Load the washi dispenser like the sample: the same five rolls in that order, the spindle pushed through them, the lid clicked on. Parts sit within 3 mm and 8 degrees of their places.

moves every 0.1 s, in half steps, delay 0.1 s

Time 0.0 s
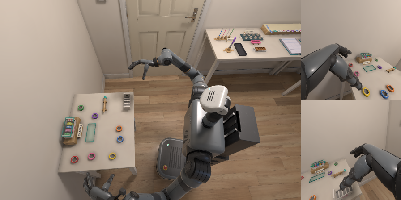C560 R481704425443561445421479558096t517487622i529606624m506607625r482607621e597737445 L442714266483564575598522504096t517513622i529394624m506393625r482393621e530760242

hold
Le513494479
Le530482447
Le542472426
Le545464423
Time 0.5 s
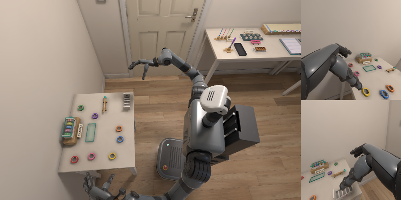C560 R481704425443561445421479558096t517487622i529606624m506607625r482607621e597737445 L442714267483564575597522504096t517513622i529394623m506393625r482393621e533758237

L501500498e544456427
Le546450431
Le543442434
L500500497e541438440
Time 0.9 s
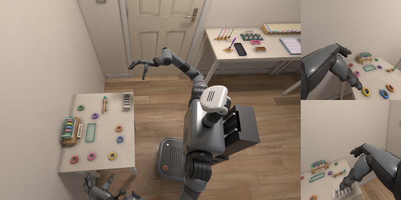C560 R481704425443561445421479558096t517487622i529606624m506607625r482607621e597737445 L442714266483564575597522504096t517513622i529394623m506393625r482393621e542748221

Le538432446
Le528444461
hold
hold
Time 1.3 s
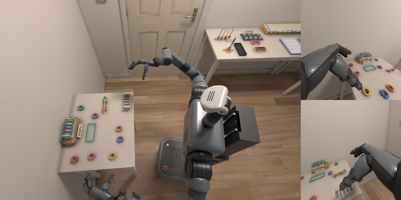C560 R481704425443561445421479558096t517487622i529606624m506607625r482607621e597737445 L442714266483564575597522504096t517513622i529394623m506393625r482393621e550735210

hold
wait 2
L502500501 B500500498
B500500491
B500500482
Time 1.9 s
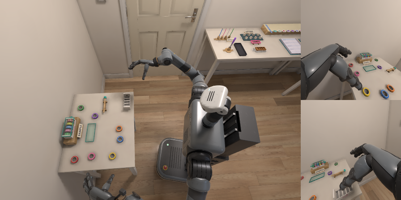C560 R481704425443561445421479558096t517487622i529606624m506607625r482607621e597737445 L442714266483564575597522504096t517513622i529394623m506393625r482393621e550734209

L500500500 B500500471
R503500503 L500500503 B500500463
B500500455
B500500449
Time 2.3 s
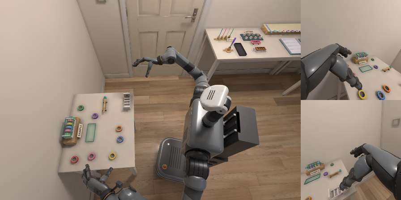C560 R489704433439561449426479564096t517487622i529606624m506607625r482607621e606737444 L438714278488563576597522497096t517513622i529394623m506393625r482393621e542735213

L499500502 B500500442
R502500501 B500500437
B500500430
B500500426
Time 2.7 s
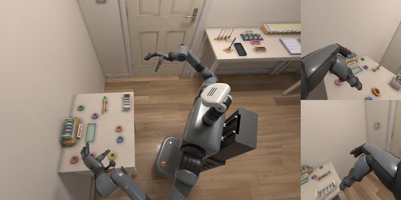C560 R508704448432561460438479575096t517487622i529606624m506607625r482607621e626737439 L432714304501564577596522480096t517513622i529394623m506393625r482393621e523734222

L502498501 B500500422
B500500419
B500500416
B500500416
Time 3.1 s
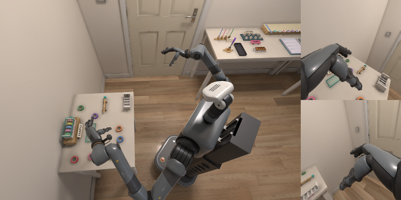C560 R538704463424561477456479588096t517487622i529606624m506607625r482607621e651737428 L431714340519564575589522459096t517513622i529394623m506393625r482393621e502734240

B500500416
L500500500 B500500417
B500500419
B500500423
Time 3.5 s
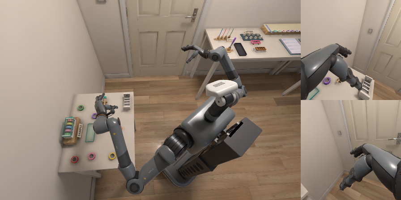C560 R574704472421561496479479596096t517487622i529606624m506607625r482607621e674737409 L440714379537564568576522439096t517513622i529394623m506393625r482393621e483734264

B500500427
B500500432
B500500437
L500500497 B500500444
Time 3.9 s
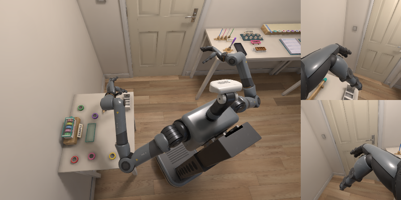C560 R607704471422561513501479598096t517487622i529606624m506607625r482607621e691737389 L455714410551564558560522423096t517513622i529394623m506393625r482393621e472734289

B500500452
L498500499 B500500460
B500500468
R497500500 L498500499 B500500476
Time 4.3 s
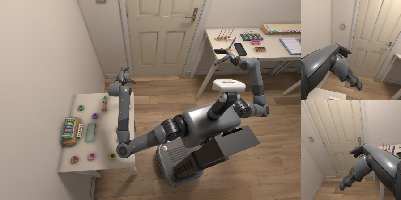C560 R628704467425561525516479597096t517487622i529606624m506607625r482607621e699737373 L470714429559564550548522415096t517513622i529394623m506393625r482393621e468734307

B500500485
R497498500 L497500497
B504500499
B512500501
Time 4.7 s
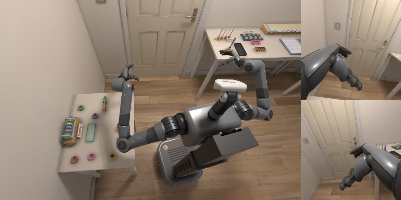C560 R635704465426561529521479596096t517487622i529606624m506607625r482607621e701737368 L475714435561564547544522413096t517513622i529394623m506393625r482393621e467735313

B522500501
R498504509 B532500501
B541500500
B548500500
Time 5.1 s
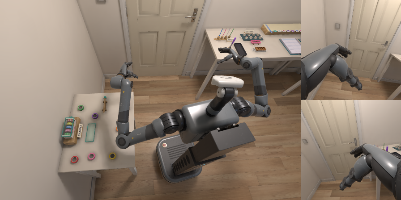C560 R633704473426561529521479596096t517487622i529606624m506607625r482607621e699737376 L472714443561564547544522413096t517513622i529394623m506393625r482393621e466735321

B555500500
B561500501
B565500501
B568500501
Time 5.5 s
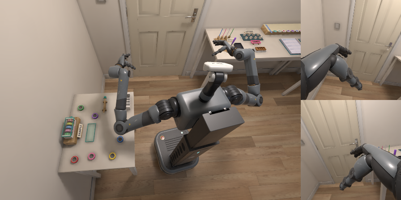C560 R627704495426561529520479596096t517487622i529606624m506607625r482607621e693737398 L466714465561563547544522413096t517513622i529394623m506393625r482393621e460735343

B569500501
B570500501
B568500501
B565500500
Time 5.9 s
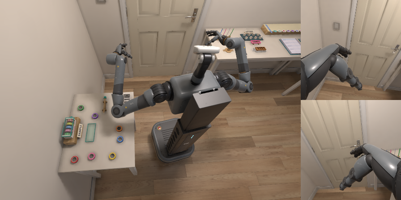C560 R619704525426561529520479596096t517487622i529606624m506607625r482607621e685737427 L458714494561564547544522413096t517513622i529394623m506393625r482393621e452735372

B562500500
B558500500
B551500501
B542500501
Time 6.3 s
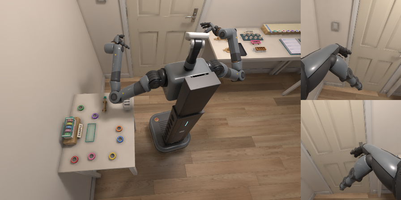C560 R611704551426561529520479596096t517487622i529606624m506607625r482607621e678737453 L451714520561564547544522413096t517513622i529394623m506393625r482393621e445735398

B534500500
B525500500
B516500500
hold
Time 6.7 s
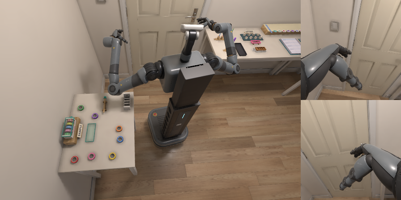C560 R607704566426561528520480596096t517487622i529606623m506607625r482607621e674737468 L447714535561564547544522413096t517513622i529394623m506393625r482393621e441735412

B501500503
B499500509
B500500517
B500500525
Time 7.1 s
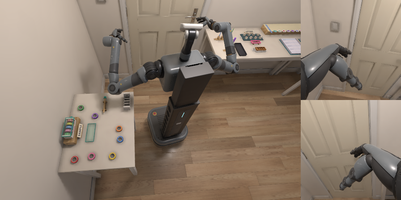C560 R606704567426561528519479596096t517487622i529606624m506607625r482607621e674737471 L446714535561564548545522414096t517513622i529394623m506393625r482393621e441735413

R497502503 L497502500 B500500532
R497500500 B500500538
B500500543
L498498499500498500500 B500500549
